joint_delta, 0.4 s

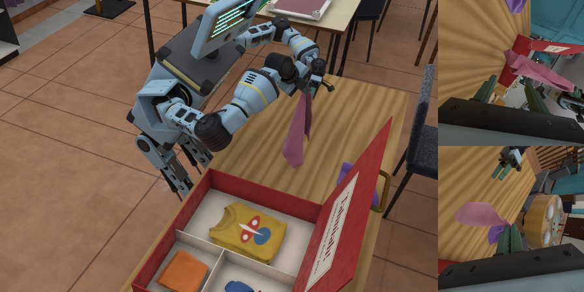R joints 137 34 -72 99 -80 72 -75, 534 -37 1198, 38 58 -72, 40 60 69, 3. L joints 119 66 -102 104 -18 44 12, 504 186 976, 10 -94 -33, 20 -30 93, 61. Torso joints 383. Base. Camera 793 -1297 2056, -32 67 -67, 90 44 0

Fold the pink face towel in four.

R480499515467565507375501 L512499476496534510638500 B500500500
